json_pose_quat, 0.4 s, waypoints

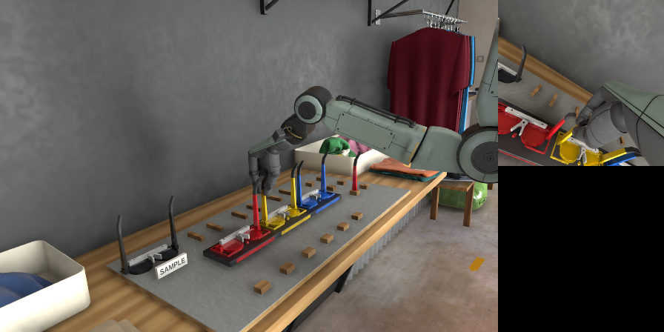R 521 272 132, 8 5 -100, 96 25 9, 0, tips 20 46 148, 22 70 150, 8 54 76, -13 52 67. Base. Camera -265 715 436, 86 -44 -26, -47 -88 -5
{"arm": {"position": [0.521, 0.272, 0.132], "rotation": [0.017, 0.611, 0.790, 0.042], "gripper": 0.000, "thumb": [0.020, 0.046, 0.148], "index": [0.022, 0.070, 0.150], "middle": [0.008, 0.054, 0.076], "ring": [-0.013, 0.052, 0.067]}, "base": [0.000, 0.000, 0.000]}

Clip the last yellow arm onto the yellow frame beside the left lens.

{"arm": {"position": [0.521, 0.272, 0.126], "thumb": [0.026, 0.081, 0.132], "index": [0.029, 0.036, 0.133], "ring": [-0.013, 0.051, 0.068]}}
